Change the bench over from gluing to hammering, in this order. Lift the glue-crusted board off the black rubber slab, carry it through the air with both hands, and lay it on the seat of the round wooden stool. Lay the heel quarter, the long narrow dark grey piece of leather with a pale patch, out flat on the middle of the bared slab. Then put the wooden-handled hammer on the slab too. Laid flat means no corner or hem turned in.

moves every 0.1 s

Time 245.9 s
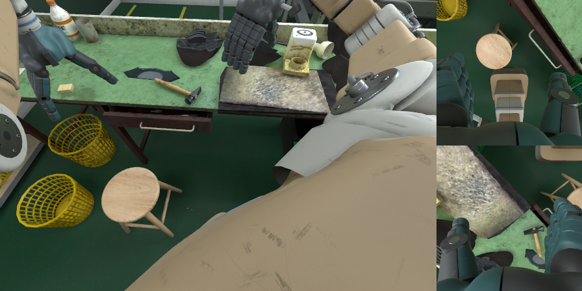C559 R530589398500600500424500435156t500404681i543593684m514593684r486593684l457593684e587555347 L393598356500600500576500565156t500597680i543407683m514407683r486407683l457407683e417550277

R500498497 L501498496t500499500i500501500m500501500r500501500l500501500
R502500504500501501500t500503500 L505501496501501497500t500494500i500506500m500506500r500506500l500506500
R505504515500503503500t500507503i500497501m500497501r500497501l500497501 L511504497503503492500t500488500i500512500m500512500r500512500l500512500
R507508526501506506500t500502500i500498500m500498500r500498500l500498500 L517509498505505487500t500488500i500512500m500512500r500512500l500512500
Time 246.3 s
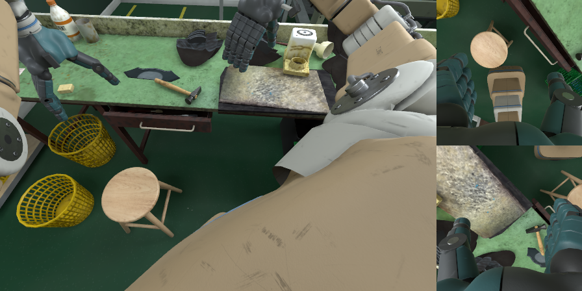C559 R531591403497600500422497438156t500408682i543592684m514592684r486592684l457592684e587556347 L396600356508600502577492563148t500589681i543415684m514415684r486415684l457415684e416551277

R509511534501507507500t500504502i500498501m500498501r500498501l500498501 L521512499507507483500t500490500i500511500m500511500r500511500l500511500
R511513541502508508500t500515505i500494502m500494502r500494502l500494502 L526516499509508479500t500490499i500511500m500511500r500511500l500511500
R512516547504510510500t500500499i500501500m500501500r500501500l500501500 L531518499511509475500t500490500i500511500m500511500r500511500l500511500
R513517550505511511500t500508503i500497501m500497501r500497501l500497501 L535519498513509473500t500490500i500511500m500511500r500511500l500511500
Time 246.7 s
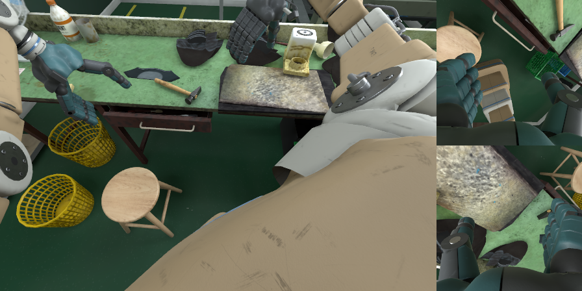C559 R536598422483599503415487448150t500414684i543589685m514589685r486589685l457589685e583557348 L408607357540591513577459550123t500577681i543429684m514429684r486429684l457429684e412560272

R514517549506511510500t500516504i500493502m500493502r500493502l500493502 L536519497514507473500t500490500i500511500m500511500r500511500l500511500
R514517547507511509500t500524506i500490503m500490503r500490503l500490503 L536519496515506473500t500490500i500511500m500511500r500511500l500511500
R514517545508511509500t500521504i500492502m500492502r500492502l500492502 L537518495515504472500t500490500i500511500m500511500r500511500l500511500
R513517543509511508500t500485494i500507497m500507497r500507497l500507497 L538518494515502472500t500490500i500511500m500511500r500511500l500511500
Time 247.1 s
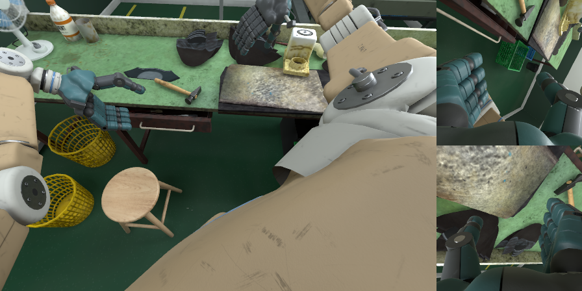C559 R541606444470594514411477461122t500432689i543580687m514580687r486580687l457580687e575558352 L424616357573563526556423531099t500567681i543442684m514442684r486442684l457442684e411576264

R513516541510512507500t500491497i500505498m500505498r500505498l500505498 L539518493516501473500t500490500i500511500m500511500r500511500l500511500
R511514536510512506500t500478493i500507497m500507497r500507497l500507497 L537516492516500475500t500490500i500512500m500512500r500512500l500512500
R510511531510511504500t500493497i500501499m500501499r500501499l500501499 L534514492514498478500t500490500i500512500m500512500r500512500l500512500
R508509524509509503500t500503500i500498500m500498500r500498500l500498500 L529511493511497482500t500490500i500512500m500512500r500512500l500512500
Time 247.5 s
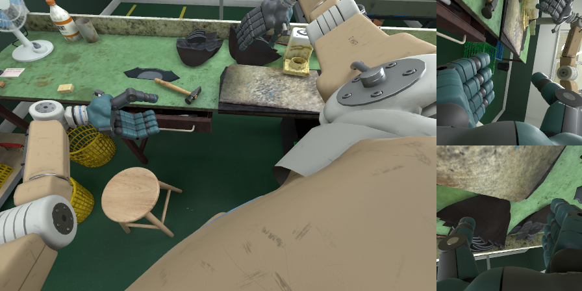C559 R546613460465589530408473473145t500416683i543587685m514587685r486587685l457587685e566555356 L440622355589528537525404512075t500557681i543456684m514456684r486456684l457456684e416591256

R506506517508508502500t500492497i500502499m500502499r500502499l500502499 L524508493508497485500t500489500i500512500m500512500r500512500l500512500
R504503508506506500500i500502499m500502499r500502499l500502499 L515504495505498491500t500489500i500506500m500506500r500506500l500506500
R501500500 L507501496502499496500t500489499i500506499m500506499r500506499l500506499
L501498497t500488499
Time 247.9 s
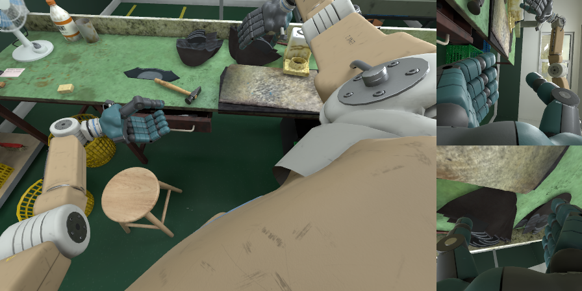C559 R548615465466586537407473477152t500410681i543588684m514588684r486588684l457588684e563555357 L445625354590515541514401506055t500546681i543465684m514465684r486465684l457465684e420596253

R499496495501500500500 Lt500499500i500501500m500501500r500501500l500501500
Lt500493498i500504499m500504499r500504499l500504499
Lt500497500i500501500m500501500r500501500l500501500
Lt500495500
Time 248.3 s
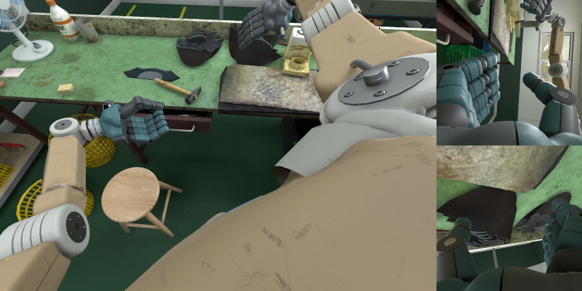C559 R548615466466586538407473477154t500409681i543588684m514588684r486588684l457588684e563554357 L445625354590515541514401506047t500541680i543467683m514467683r486467683l457467683e420596253

Lt500496500
L501497497t500494499i500502500m500502500r500502500l500502500
L501496496t500486497i500506499m500506499r500506499l500506499
L502496496t500497500i500501500m500501500r500501500l500501500
L502496496t500501501i500498501m500498501r500498501l500498501
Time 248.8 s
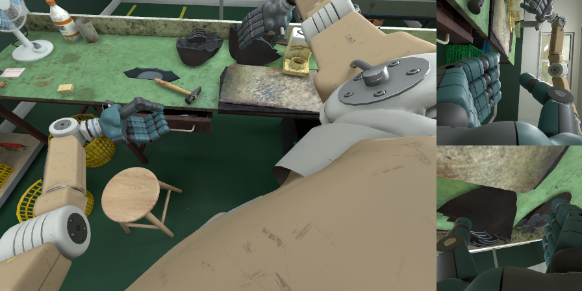C559 R548615466466586538407473477154t500409681i543588684m514588684r486588684l457588684e563555357 L445624354590515541514401507035t500532679i543470683m514470683r486470683l457470683e421597253

Li500496501m500496501r500496501l500496501
hold
hold
hold
R499499494 L500500497
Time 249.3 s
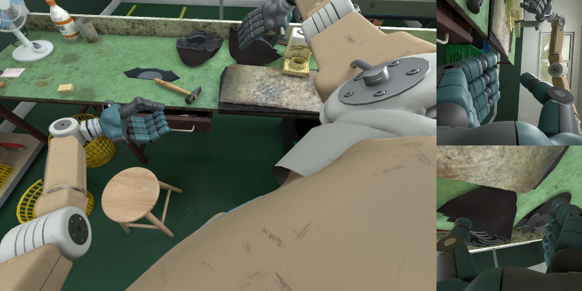C559 R548615466466586538407473477154t500409681i543588684m514588684r486588684l457588684e563555357 L445624354590515541514401506042t500535680i543467684m514467684r486467684l457467684e421597252

R499504494e490502504 L500505497t500501500e497501506
R499512493e494514503 L500513498e498511505
R500521493e495521502 L501521498e498517506
R500524494e493521503 L501524498e497516507
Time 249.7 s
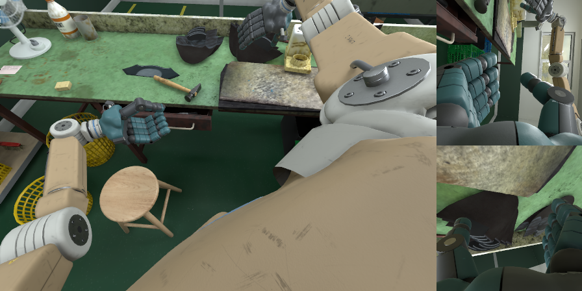C559 R548616465466586537407473477154t500409681i543588684m514588684r486588684l457588684e563555357 L446625353590515541514401507043t500536680i543467684m514467684r486467684l457467684e421598252

R499522494e493521503 L501523498e497515507
R499518494e495521502 L500518497e497516505
R500516494e496520503 L500516497e498517505
R500516494e496520503 L500517498e498517505
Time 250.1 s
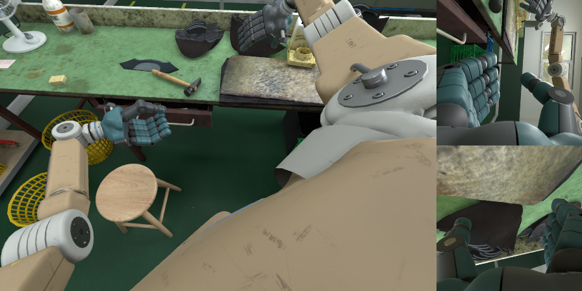C559 R549617464466586538407473477154t500409681i543588684m514588684r486588684l457588684e565557356 L446626352590515541514401506043t500536680i543467684m514467684r486467684l457467684e422598251

R500517494e496521503 L501518498e498518505
R499515495e496520503 L501516498e498519504
R500511495e497519503 L501513498e499520503
R500504495e497512503 Le498513504
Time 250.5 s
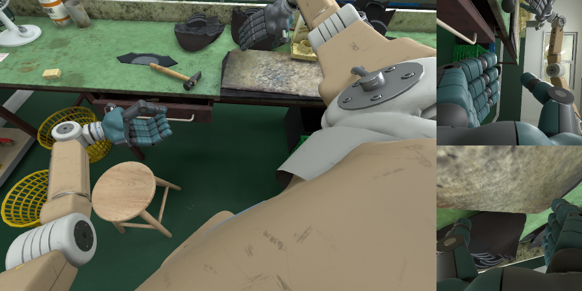C559 R550616463466586537407473477154t500409681i543588684m514588684r486588684l457588684e569558354 L447625351590515541514401507043t500536680i543467684m514467684r486467684l457467684e423600250

L500499498501500500500
hold
hold
hold
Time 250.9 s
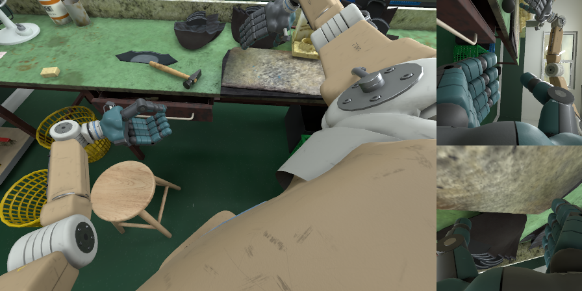C559 R550614463466586538407473477154t500409681i543588684m514588684r486588684l457588684e570558354 L448623351590515541514401506043t500536680i543467684m514467684r486467684l457467684e423600249

hold
R500499496
R500501496
R500502495
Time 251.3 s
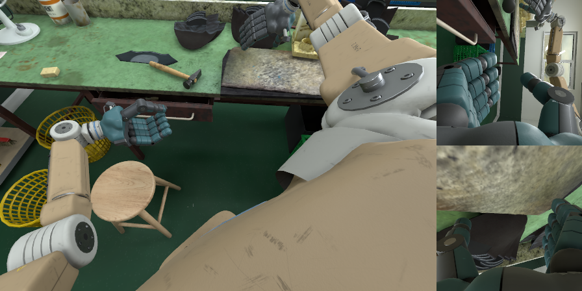C559 R550615463466586538407473476154t500409681i543588684m514588684r486588684l457588684e569558354 L447624351590515541514401506043t500536680i543467684m514467684r486467684l457467684e423600249

R499502495
R500502495
R500503495
R500503495
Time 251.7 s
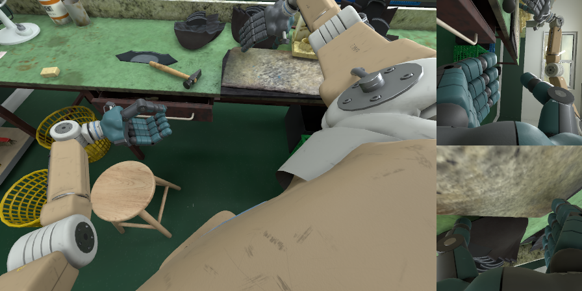C559 R550617463466586538407473477154t500409681i543588684m514588684r486588684l457588684e569559354 L447624351590515541514401506043t500536680i543467684m514467684r486467684l457467684e423600249

R499502496
R500502496
R500502495
R500497495
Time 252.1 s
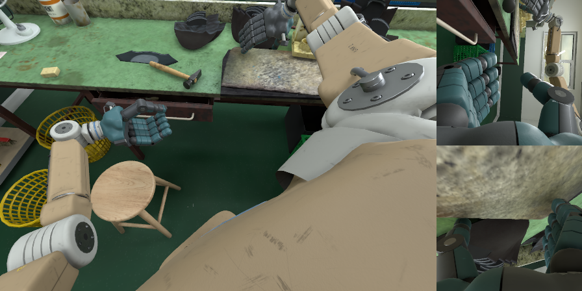C559 R550619463466586538407474476154t500408681i543588684m514588684r486588684l457588684e568559354 L448624351590515541514401506043t500536680i543467684m514467684r486467684l457467684e423600250

hold
Rt500500499
hold
hold
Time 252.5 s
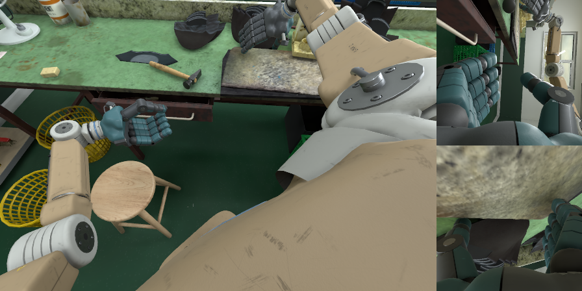C559 R550619463466586538406474477154t500408681i543588684m514588684r486588684l457588684e568559354 L448624351590515541514401506043t500536680i543467684m514467684r486467684l457467684e423600250

hold
R500492494
R500488494501501501500
R501489492
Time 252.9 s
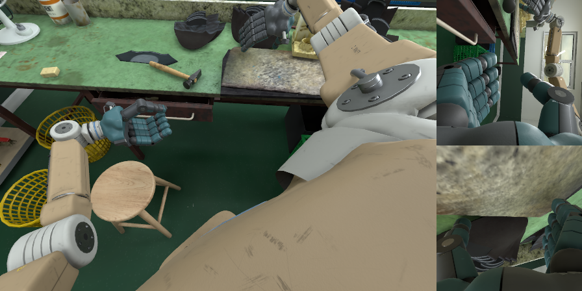C559 R550617462466586538406473477154t500409680i543588684m514588684r486588684l457588684e570559353 L448624351590515541514401506043t500536680i543467684m514467684r486467684l457467684e423600249

R500494488
R499496486
R500497486
R500498489
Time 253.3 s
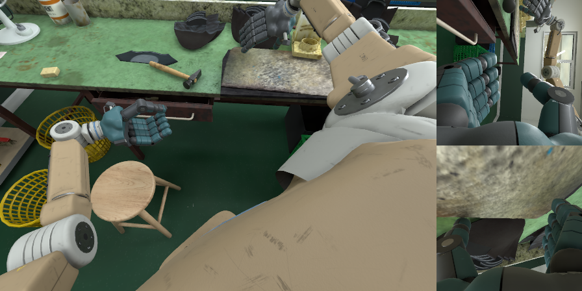C559 R549615458466586539406474476154t500408680i543588684m514588684r486588684l457588684e578562349 L447624351590515541514401506043t500536680i543467684m514467684r486467684l457467684e423600250

Rt500500501
hold
hold
hold
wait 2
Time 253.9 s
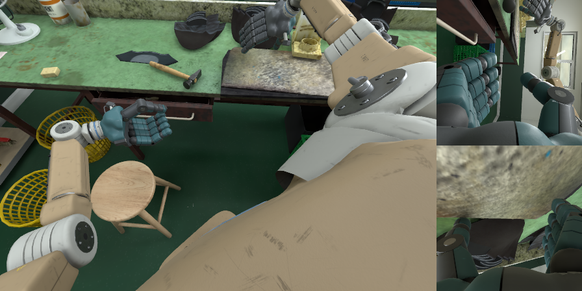C559 R549615458467586539406474476154t500408681i543588684m514588684r486588684l457588684e579562349 L448624351590515541514401506043t500536680i543467684m514467684r486467684l457467684e423600250

hold
R500502496
R500502495
R500502492
R500502488
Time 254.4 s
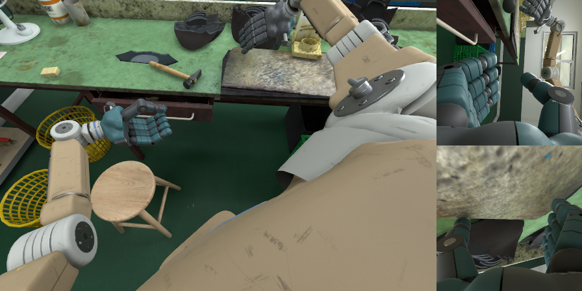C559 R549615457467586539406475476155t500408681i543588684m514588684r486588684l457588684e581563348 L448624351590515541514401506043t500536680i543467684m514467684r486467684l457467684e423600250

R500502484
R500502478t500501500
R499502472
R499503467
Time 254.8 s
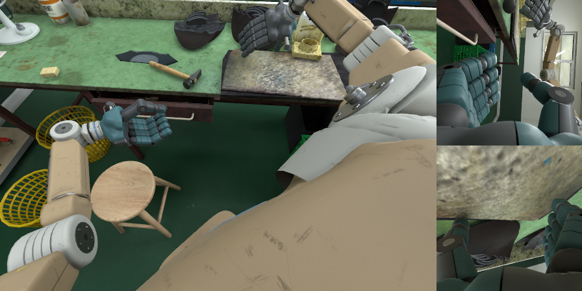C559 R548615450466585540407476472156t500405679i543588684m514588684r486588684l457588684e589562342 L447624351590515541514401506043t500536680i543467684m514467684r486467684l457467684e423600249

R500503465t500504501
R500503467
R500503468t500504501
R500503468
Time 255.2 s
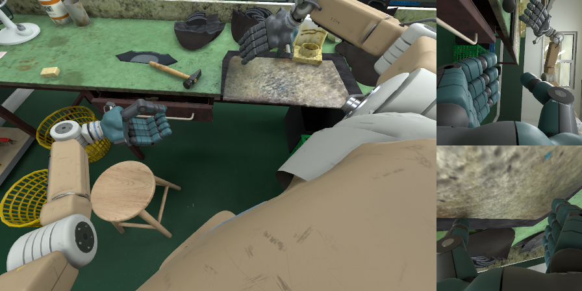C559 R547616438467585540407477472156t500407680i543588684m514588684r486588684l457588684e602557335 L447624351590515541514401506043t500536680i543467684m514467684r486467684l457467684e423600250

R500503467
R500502468t500504502
R501502470
R501502474
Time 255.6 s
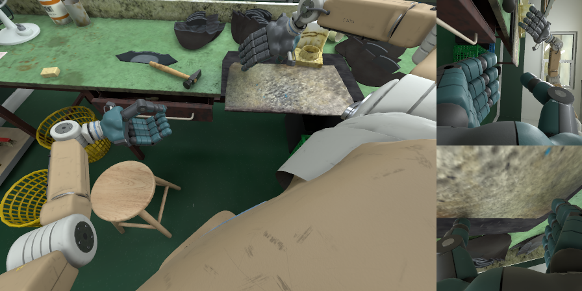C559 R546616428467585540407477472155t500407680i543588684m514588684r486588684l457588684e609546330 L447624351590515541514401506043t500536680i543467684m514467684r486467684l457467684e423600250

R501502478t500504502
R501502485
Rt500505502
R502502493
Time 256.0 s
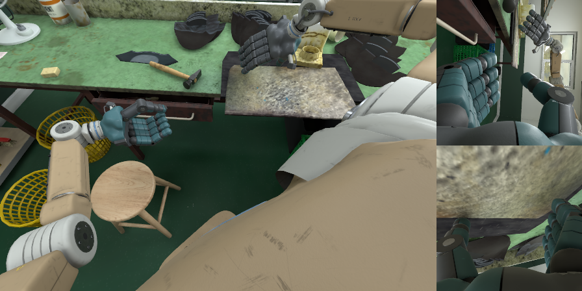C559 R546616424467585540407477472155t500407680i543588684m514588684r486588684l457588684e611539329 L447624351590515541514401506043t500536680i543467684m514467684r486467684l457467684e423600250

R502502494496505504500
hold
hold
hold
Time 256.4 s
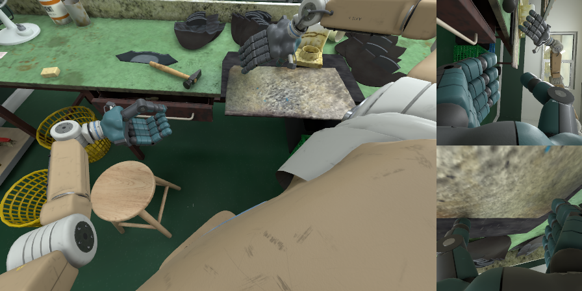C559 R546616424467586540407477473154t500408680i543588684m514588684r486588684l457588684e611539329 L447624351590515541514401506043t500536680i543467684m514467684r486467684l457467684e423600250

hold
hold
R502493497
R503484499496503504500t500505501i500498500m500498500r500498500l500498500
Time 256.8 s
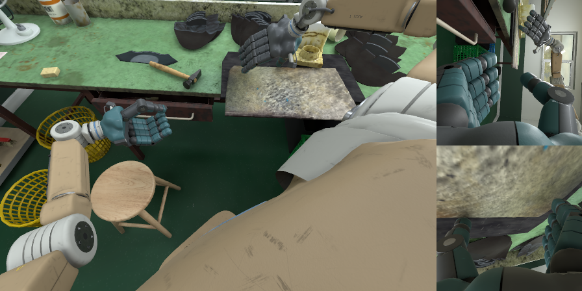C559 R546615424467586539407476474154t500409681i543588684m514588684r486588684l457588684e611538329 L447624351590515541514401506043t500536680i543467684m514467684r486467684l457467684e423600250

R505475499491502506500t500508500i500492500m500492500r500492500l500492500
R508471495485499510500t500510499i500489500m500489500r500489500l500489500
R513472484480497514500t500509499i500489500m500489500r500489500l500489500
R518476472477496517500t500509499i500489499m500489499r500489499l500489499
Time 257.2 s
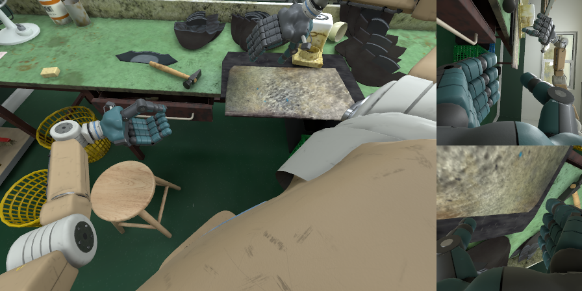C559 R550604420452586516413455482130t500420681i543576684m514576684r486576684l457576684e609533330 L447624351590515541514401506043t500536680i543467684m514467684r486467684l457467684e423600250

R524479461476497519500t500510499i500489499m500489499r500489499l500489499
R529483454475498520500t500511500i500489500m500489500r500489500l500489500
R533485451476500520500t500511500i500488500m500488500r500488500l500488500
R535488449478501519500t500511500i500487500m500487500r500487500l500487500
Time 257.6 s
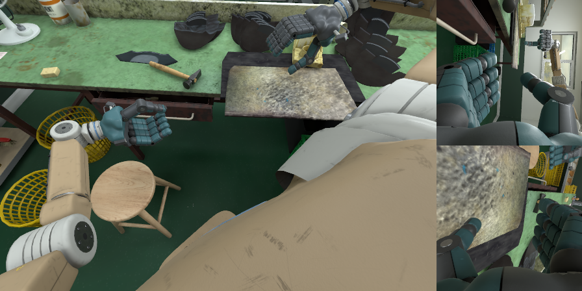C559 R562598402428569488431428502105t500431681i543562684m514562684r486562684l457562684e611533328 L447624351590515541514401506043t500536680i543467684m514467684r486467684l457467684e423600250

R536491449480502518500t500511500i500488500m500488500r500488500l500488500
R537493449482504517500t500511500i500488500m500488500r500488500l500488500
R538495449483505516500t500511500i500488500m500488500r500488500l500488500
R538497449485507516500t500511500i500488500m500488500r500488500l500488500
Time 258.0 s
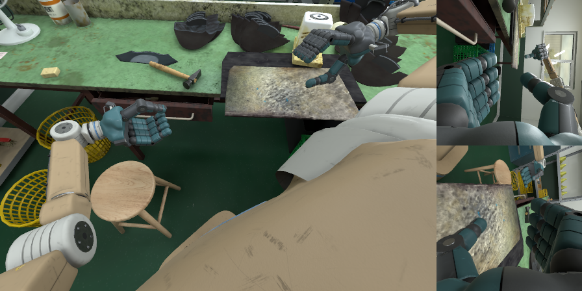C559 R577596382413544479452416526079t500442681i543548684m514548684r486548684l457548684e616533322 L447624351590515541514401506043t500536680i543467684m514467684r486467684l457467684e423600250

R537501448488508516500t500511500i500488500m500488500r500488500l500488500
R536503447490510517500t500512500i500488500m500488500r500488500l500488500
R534507447494514517500t500512500i500495500m500495500r500495500l500495500
R531511448498517517500t500512500i500495500m500495500r500495500l500495500
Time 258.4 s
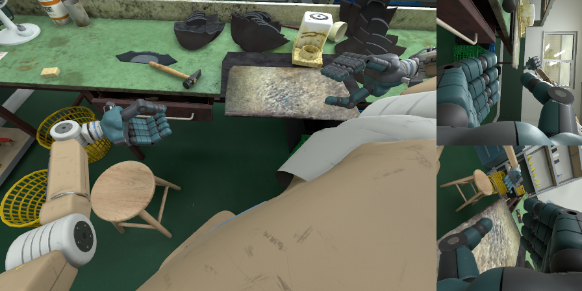C559 R592599361402518494481412543057t500454681i543537684m514537684r486537684l457537684e625536308 L447624351590515541514401506043t500536680i543467684m514467684r486467684l457467684e422600250

R527516450504521516500t500512500i500496500m500496500r500496500l500496500
R522521456510525513500t500506498i500495499m500495499r500495499l500495499
R516525464513528509500t500502500i500498500m500498500r500498500l500498500
R511527473515529505500t500502500
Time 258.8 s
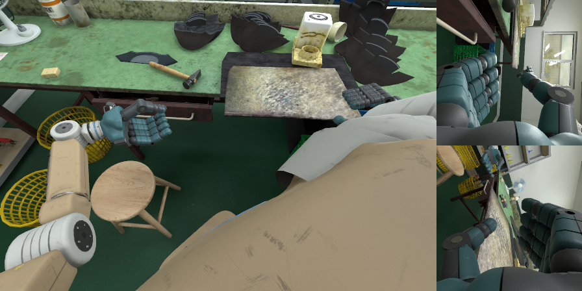C558 R601609345406497534513405529045t500461680i543533683m514533683r486533683l457533683e633544284 L447624352590515541514401506043t500536680i543467684m514467684r486467684l457467684e422600251

R508529480515529500500t500511497i500496499m500496499r500496499l500496499
R506530485514528497500t500502500i500499500m500499500r500499500l500499500
R505528488511525495500t500505499i500498500m500498500r500498500l500498500
R503525491508522493500t500498501i500501500m500501500r500501500l500501500
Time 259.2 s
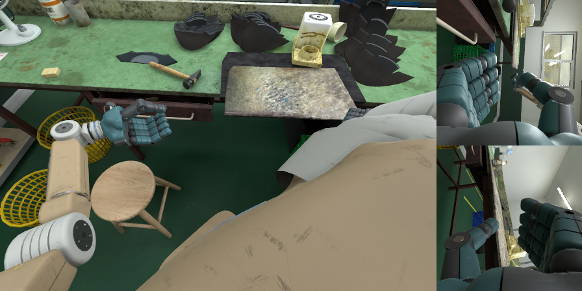C558 R604622341427490567516401502039t500466679i543531683m514531683r486531683l457531683e632556261 L447624352590515541514401506043t500536680i543467684m514467684r486467684l457467684e422600252

R502520493505517493500t500499501i500501500m500501500r500501500l500501500
R501515495503513495500
R501508497501507497500
hold
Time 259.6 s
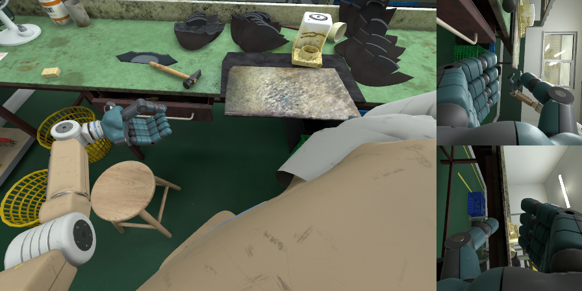C558 R605628339438490578510401496041t500465680i543532683m514532683r486532683l457532683e630561252 L447624352590515541514401506043t500536680i543467684m514467684r486467684l457467684e422600252

hold
hold
hold
hold
R499497498
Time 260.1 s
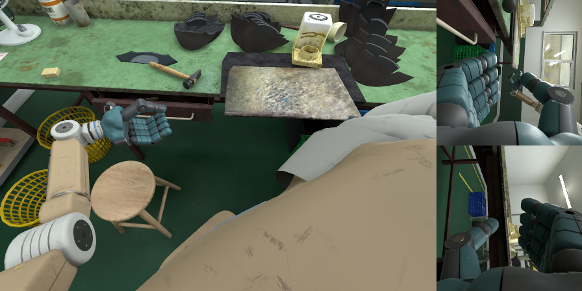C558 R605628339438491578510401496041t500465680i543532683m514532683r486532683l457532683e630561252 L447624352590515541514401506043t500536680i543467684m514467684r486467684l457467684e422600252

R499496498
hold
R500498499
hold
hold
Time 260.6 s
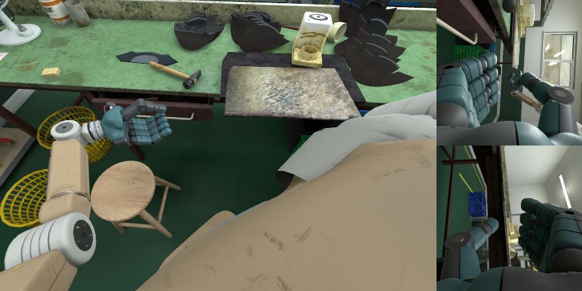C558 R605627339438491578510401496041t500465680i543532683m514532683r486532683l457532683e630560252 L447624352590515541514401506043t500536680i543467684m514467684r486467684l457467684e422600252

R496499505501499499500
R491499512503498499500
R488499520504497499500
R489499525503497498500
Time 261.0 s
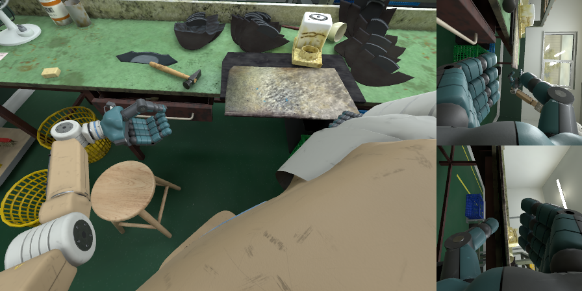C558 R601628346435489575508401492041t500465680i543532683m514532683r486532683l457532683e630563256 L447624352590515541514401506043t500536680i543467684m514467684r486467684l457467684e422600252

R493499528502498499500
R496499528
R498498527
R499498524t500502500i500499500m500499500r500499500l500499500
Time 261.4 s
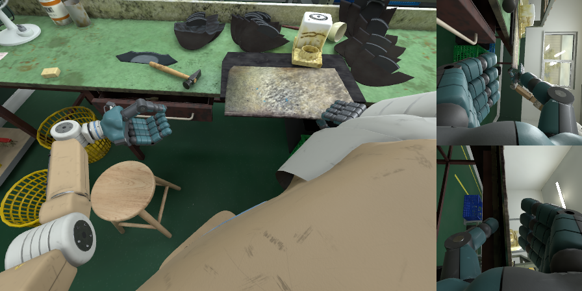C558 R599628358434488574508401491041t500465680i543532683m514532683r486532683l457532683e630566264 L447624352590515541514401506043t500536680i543467684m514467684r486467684l457467684e422600251

R499498519t500505500i500496500m500496500r500496500l500496500
R500498515
R500498509t500505500i500496500m500496500r500496500l500496500
Rt500505500i500496500m500496500r500496500l500496500
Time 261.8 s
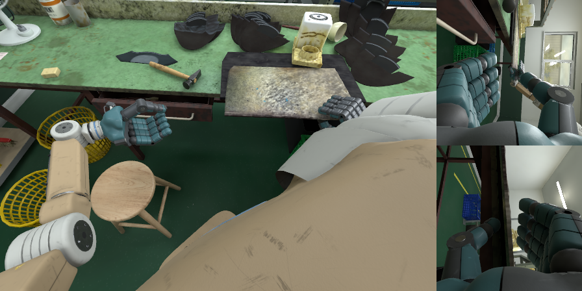C558 R599628364434488574508401491032t500469680i543528683m514528683r486528683l457528683e629568269 L447624352590515541514401506043t500536680i543467684m514467684r486467684l457467684e422600251

Rt500505500i500496500m500496500r500496500l500496500
Rt500505500i500496500m500496500r500496500l500496500
Rt500505500i500496500m500496500r500496500l500496500
Rt500505500i500496500m500496500r500496500l500496500
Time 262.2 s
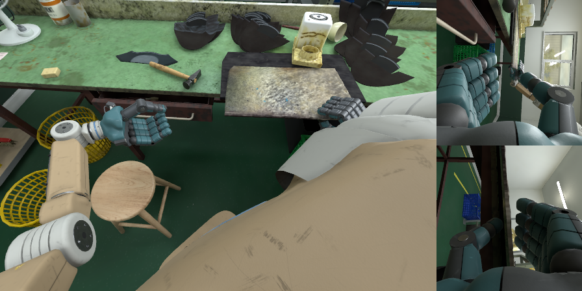C558 R599628364434488574508401491024t500474680i543523683m514523683r486523683l457523683e629567269 L447624352590515541514401506043t500536680i543467684m514467684r486467684l457467684e422600251

Rt500505500i500496500m500496500r500496500l500496500
Rt500505500i500496500m500496500r500496500l500496500
Rt500505500i500496500m500496500r500496500l500496500
Rt500505500i500496500m500496500r500496500l500496500
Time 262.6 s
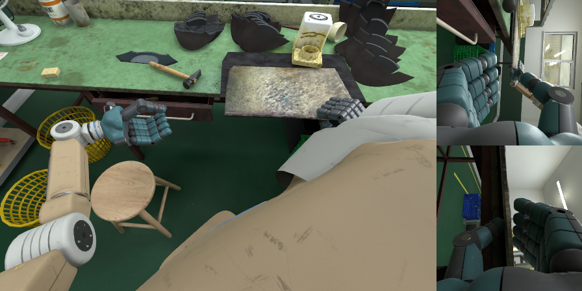C558 R599628364434488574508401491013t500479680i543518683m514518683r486518683l457518683e629567269 L447624352590515541514401506043t500536680i543467684m514467684r486467684l457467684e422600251

Rt500499500i500496500m500496500r500496500l500496500
Rt500499500i500496501m500496501r500496501l500496501
Ri500496501m500496501r500496501l500496501
Ri500496500m500496500r500496500l500496500
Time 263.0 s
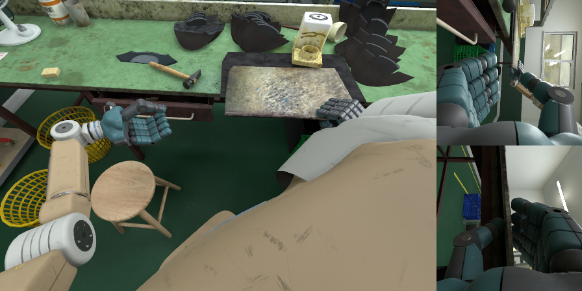C558 R599628364434488574508401491009t500479680i543513684m514513684r486513684l457513684e629567269 L447624352590515541514401506043t500536680i543467684m514467684r486467684l457467684e422600251

Ri500494500m500494500r500494500l500494500
Rt500502500i500499500m500499500r500499500l500499500
Rt500509497i500497499m500497499r500497499l500497499
R499498497500498499500t500519492i500494497m500494497r500494497l500494497
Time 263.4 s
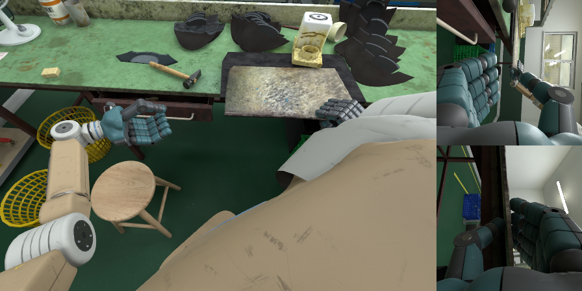C558 R599628364434489574508401491004t500480680i543510684m514510684r486510684l457510684e629567269 L447624352590515541514401506043t500536680i543467684m514467684r486467684l457467684e422600251

R497496495500495500500t500525488i500490495m500490495r500490495l500490495
R495495492500492500500 L500498499
R492494489500490500500t500524489i500490496m500490496r500490496l500490496 L500498499
R489494488500488501500 L500498499
